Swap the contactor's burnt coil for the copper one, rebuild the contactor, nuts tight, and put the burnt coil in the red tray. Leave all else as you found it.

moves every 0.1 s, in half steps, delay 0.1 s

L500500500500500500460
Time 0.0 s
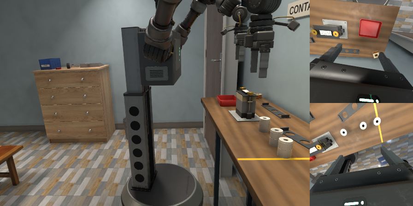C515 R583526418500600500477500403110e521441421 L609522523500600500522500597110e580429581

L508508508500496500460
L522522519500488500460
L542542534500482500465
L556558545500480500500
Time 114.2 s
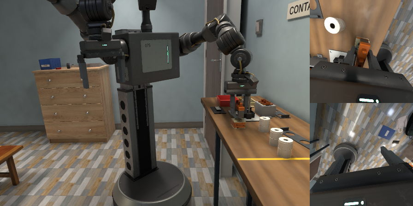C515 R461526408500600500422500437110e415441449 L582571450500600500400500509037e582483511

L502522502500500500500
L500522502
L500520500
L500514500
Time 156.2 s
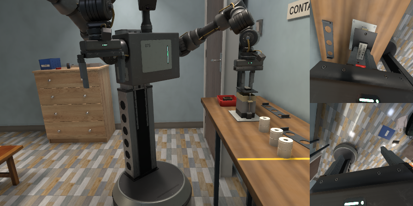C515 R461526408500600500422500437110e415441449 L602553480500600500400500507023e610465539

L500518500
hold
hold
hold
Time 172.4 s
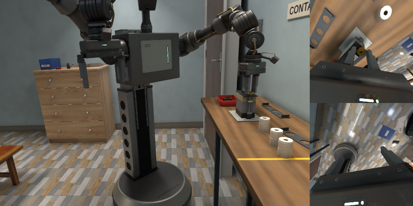C515 R461526408500600500422500437110e415441449 L601553468500600500421500438032e602470529

L500500502500386500500e500500498
L500500502500388500500e500500500
L500500500500388500500e498500498
L500498500500386500500e498500498
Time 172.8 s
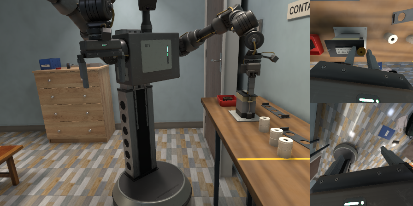C515 R461526408500600500422500437110e415441449 L601553468500600500479500402032e602470529

L500500500500386500500e500500500
L500500500500386500500e500502500
L500500500500388500500e500500500
L500500500500386500500e498498500
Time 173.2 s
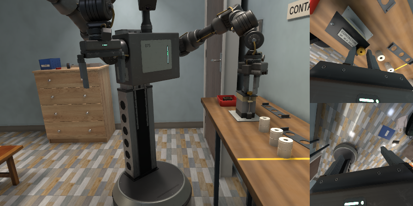C515 R461526408500600500422500437110e415441449 L601553468500600500564500423032e602470529

L500500502500388500500e500500500
L500500502500388500500e500500500
L500498500500386500500e502502500
L500498500500386500500e500500500
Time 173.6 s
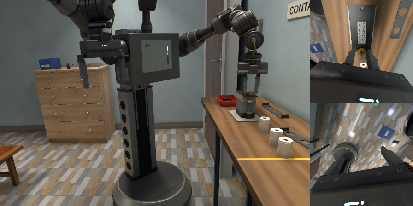C515 R461526408500600500422500437110e415441449 L601553468500600500598500482032e602470529

L500500500500386500500e502504500
L502500500500394500500e502504500
L502500500500432500500
L500500500500472500500
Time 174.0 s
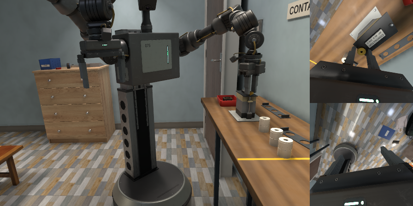C515 R461526408500600500422500437110e415441449 L601553468500600500579500561032e602470528

hold
L500500500500500500468
L500500502
hold
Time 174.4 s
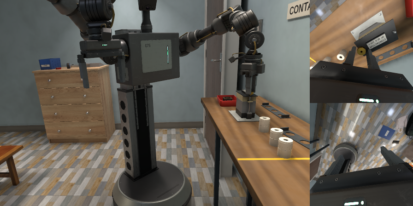C515 R461526408500600500422500437110e415441449 L601553468500600500575500566031e602471528

hold
L500500502500508502500
L500500502500546502500
L500500500500588500500e487476501
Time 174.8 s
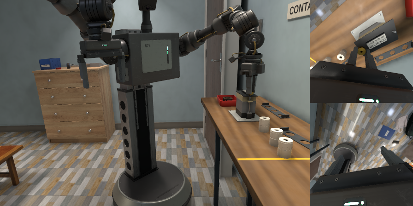C515 R461526408500600500422500437110e415441449 L601553468500600500578500562022e603470529

L500500500500612500500
L500500500500616500500
L500500500500618500500
L502500502500618500500e494488501
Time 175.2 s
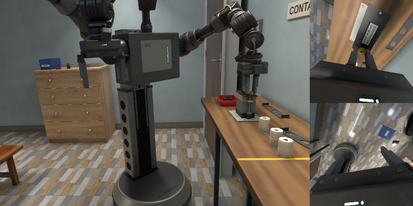C515 R461526408500600500422500437110e415441449 L601553468500600500600500501022e600466529

L502500500500618500500e498496502
L502500500500618500500e502504500
L502500500498618500500e502502500
L502500500498616500500
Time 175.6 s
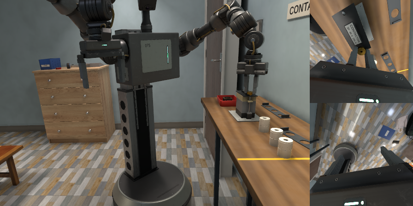C515 R461526408500600500422500437110e415441449 L601553468500600500568501427022e599465529

L502500500500616500500e500496502
L502500500500616500500e502502500
L502500500500618500500e502502500
L502500500500618500500e498500500
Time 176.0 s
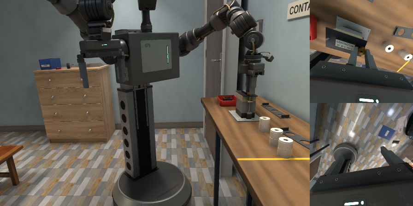C515 R461526408500600500422500437110e415441449 L601553468500600500493500400022e599465529

L502500498498616500500e500500500
L502500498498616500500e502502500
L502500498498618500500e502500500
L502500498500618500500e500500500
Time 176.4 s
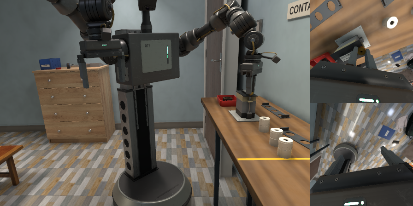C515 R461526408500600500422500437110e415441449 L601553468500600500422500437022e599465529

L502500498500618500500e502500502
L500500498500618500500
L500500498500616500500e499496504
L500500498500618502500e503502503
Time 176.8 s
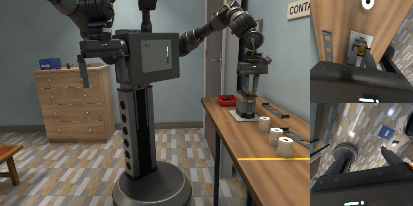C515 R461526408500600500422500437110e415441449 L601553468500600501401500515022e599464529

L500500498500618502500e504504501
L500500498500618502500e502500502
L500500498500618502500e500500502
L500500498500618502500
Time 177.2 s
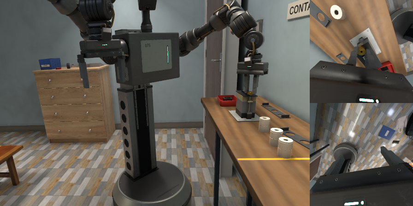C515 R461526408500600500422500437110e415441449 L601553468500600500444500583022e599464529

L500500500500616500500
L500500500500608500500
L500500500500572500500
L500500500500530500500
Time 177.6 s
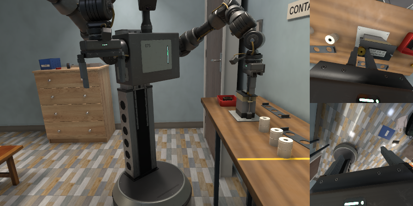C515 R461526408500600500422500437110e415441449 L601553468500600500520500598022e597461529

hold
hold
hold
L500500500500500500510
hold
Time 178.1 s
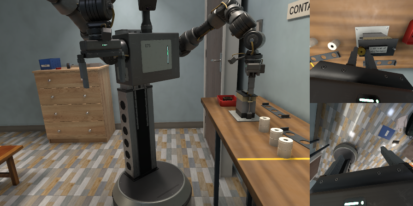C515 R461526408500600500422500437110e415441449 L601553468500600500533500594022e596460529

hold
hold
L500500500500476500500
L500500500500432500500
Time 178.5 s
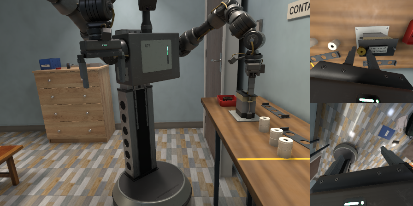C515 R461526408500600500422500437110e415441449 L601553468500600500528500596032e596461529

L500500500500398500500
L500500500500384500500
L500500500500384500500
L500500502500384500500
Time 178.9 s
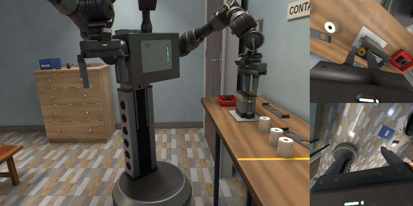C515 R461526408500600500422500437110e415441449 L601554468500600500455500589032e600465529

L500500500500384500500
L500500502500384500500
L502500500500382500500e506510499
L500500500500384500500e498500498
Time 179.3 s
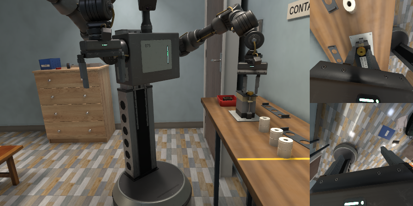C515 R461526408500600500422500437110e415441449 L601554468500600500407500537032e602469529

L498498500500386500500
L498498502500384500500e500502498
L502500500500382500500e497494497
L502500500502384500500
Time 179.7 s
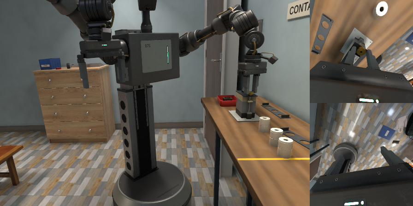C515 R461526408500600500422500437110e415441449 L601553468500600500409500458032e603470529

L500500502500384500500e498498498
L500500502500382500500e498496500
L500500500500382500500e498498500
L498498500500384500500e500502498
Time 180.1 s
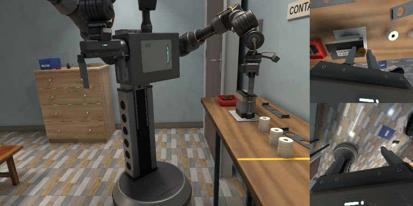C515 R461526408500600500422500437110e415441449 L601553468500600500479500402032e602469529

L500500500500384500500e500502498
L500500500500384500500e500500500
L500500502500382500500e500500500
L500498502500384500500e498498498
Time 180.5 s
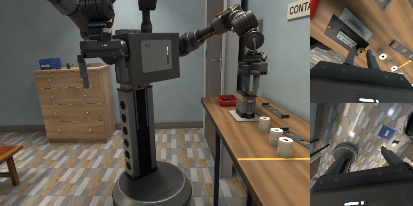C515 R461526408500600500422500437110e415441449 L601553468500600500548500412032e602470529

L500500500500384500500e500500500
L500500500500382500500e498498500
L500500500500384500500e500502500
L500498500500384500500e500502500
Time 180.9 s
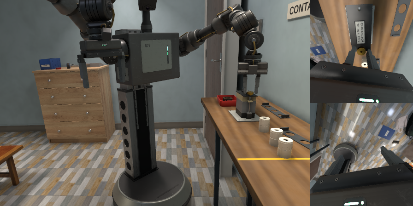C515 R461526408500600500422500437110e415441449 L601553468500600500597500475032e602469529

L500500500500384500500e500500500
L502500500500384500500
L500500502500408500500
L502500502500450500500
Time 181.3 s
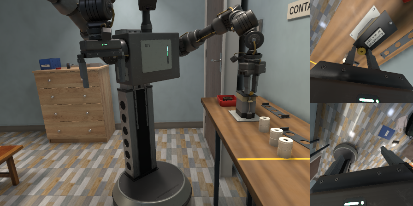C515 R461526408500600500422500437110e415441449 L601553468500600500585500553032e602470528

hold
L500500500
L498500500500500500468
hold
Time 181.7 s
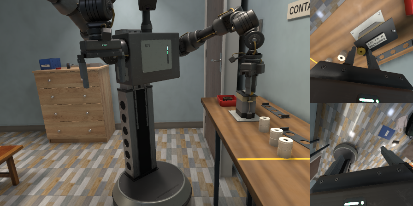C515 R461526408500600500422500437110e415441449 L601553468500600500578500563031e603472528

hold
hold
L500500500500526502500e496488501
L500500500500568502500
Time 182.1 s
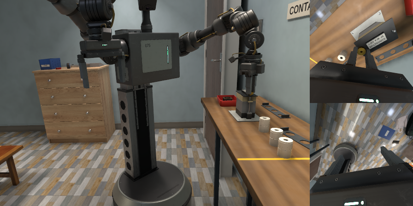C515 R461526408500600500422500437110e415441449 L601553468500600500578500562023e603472528

L500500500500602500500
L500500500500616500500
L500500500500618500500e485472503
L500500500500618500500
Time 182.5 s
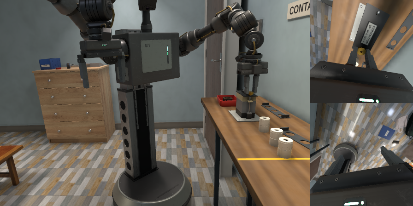C515 R461526408500600500422500437110e415441449 L601553468500600500600500497023e601468529

L500500500500616500500e493488503
L502500500500616500500e500498502
L502500500500618500500e500498502
L502500500500616500500e498498500
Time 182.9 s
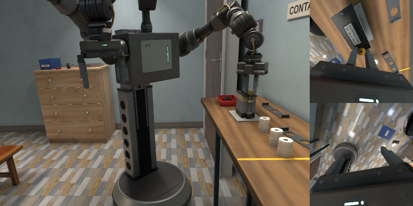C515 R461526408500600500422500437110e415441449 L601553468500600500565500424023e599465529

L502500500500616500500e500500500
L502500500500616500500e502502500
L502500500500618500500e500500500
L502500500500618500500e500500500
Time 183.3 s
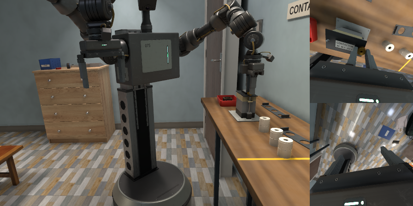C515 R461526408500600500422500437110e415441449 L601553468500600500490500401023e599465529

L502500500500618500500e500500500
L502500498500618500500e502502500
L502500498500618500500e500502500
L500500498500618500500
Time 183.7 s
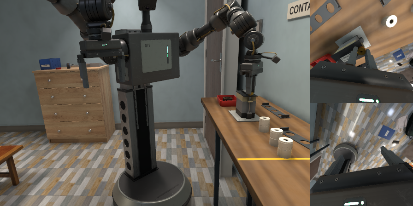C515 R461526408500600500422500437110e415441449 L601553468500600500420500441023e599465529

L500500498500616500500e500498502
L500500498500618500500e503502503
L500500498500616502500
L500500498500618502500e500498502
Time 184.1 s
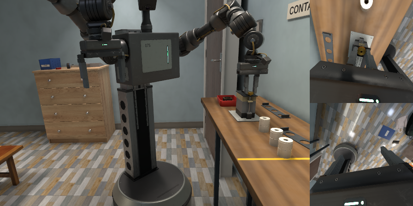C515 R462526408500600500422500437110e415441449 L601553468500600500402500519023e599464529

L500500500500618500500e504504501
L500500500500618500500e505504503
L500500500500618502500e500498502
L500500500500618502500
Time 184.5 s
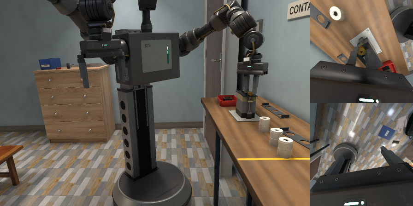C515 R462526408500600500422500437110e415441449 L601553468500600500447500585023e599464529

L500500500500618500500
L500500500500616500500
L500500500500592500500
L500500500500550500500
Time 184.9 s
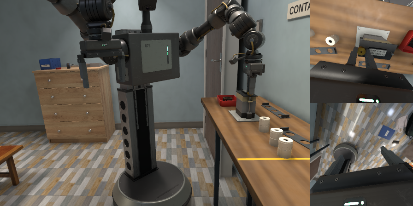C515 R461526408500600500422500437110e415441449 L601553468500600500525500597023e596461529

hold
hold
hold
L500500500500500500510
L500500500500500500509
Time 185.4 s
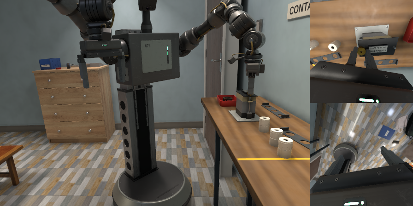C515 R461526408500600500422500437110e415441449 L601553468500600500537500593023e595460529

hold
hold
L500500500500474500500
L500500500500432500500
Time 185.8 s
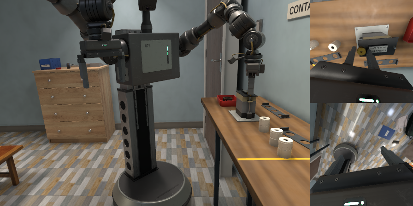C515 R461526408500600500422500437110e415441449 L601554468500600500532500595032e596460529

L500500500500398500500
L500500500500386500500
L502500500500384500500
L502500500500384500500
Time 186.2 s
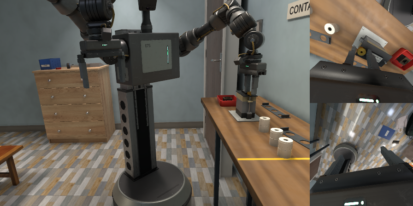C515 R461526408500600500422500437110e415441449 L601553468500600500467500595032e598463529

L500500502500384500500
L500500502500384500500
L500500500500382500500
L500500500500382500500e503510497
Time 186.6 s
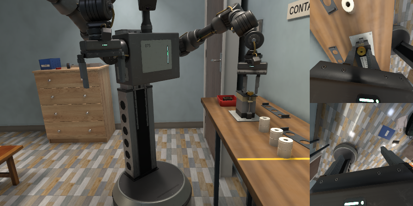C515 R461526408500600500422500437110e415441449 L601553468500600500409500541032e602468529

L500500500500382500500e497496497
L500498500500384500500
L498498500500384500500e498500498
L500500502500382500500e498496500
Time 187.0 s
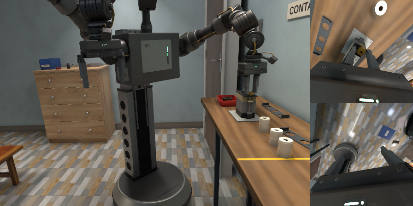C515 R461526408500600500422500437110e415441449 L601553468500600500408500461032e602470529

L500500502502382500500e496496499
L500500500500382500500e498500498
L500500500500384500500e500500500
L500500500500384500500e500500500
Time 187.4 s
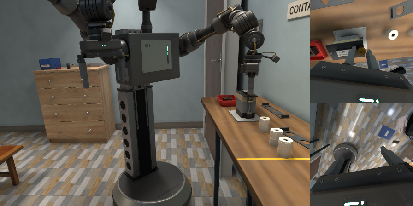C515 R461526408500600500422500437110e415441449 L601553468500600500466500406032e602470529

L500498500500382500500e500500500
L500498500500382500500e498498500
L500500502500384500500e500500500
L500500502500384500500e502502500
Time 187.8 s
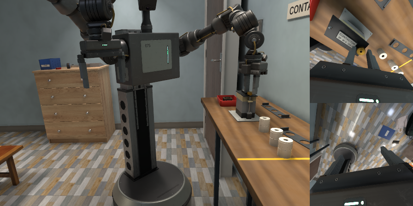C515 R461526408500600500422500437110e415441449 L601553468500600500546500411032e602470529

L500500500500384500500e498500498
L500500500500384500500e498500498
L500500500500384500500e498500498
L500500500500382500500e500500500
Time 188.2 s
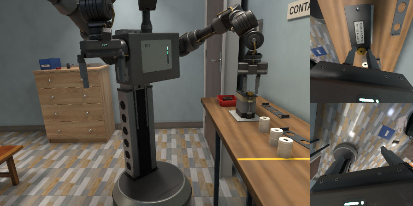C515 R461526408500600500422500437110e415441449 L601553468500600500596500473032e602470529

L500500500500382500500e500500500
L500500500500384500500e502502502
L500500500500410500500
L502500502500452500500
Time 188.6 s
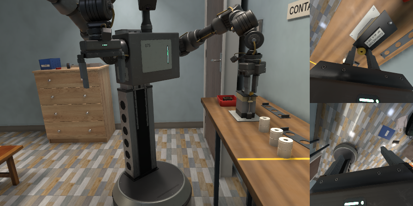C515 R461526408500600500422500437110e415441449 L601553468500600500583500556032e602470528

hold
hold
L498500500500500502467
hold
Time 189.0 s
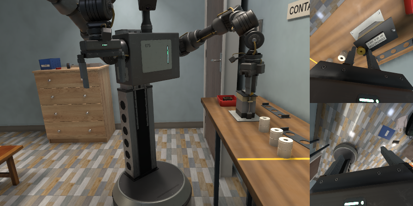C515 R461526408500600500422500437110e415441449 L601553468500600500579500562032e603471529

L500500500500500500500
hold
hold
hold
L500500500500526500500
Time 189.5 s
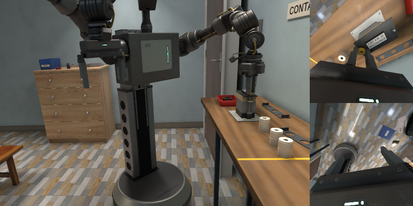C515 R461526408500600500422500437110e415441449 L601553468500600500579500562024e603471529

L500500500500568500500
L500500500500602500500e485474501
L500500500500614500500
L500500500500618500500
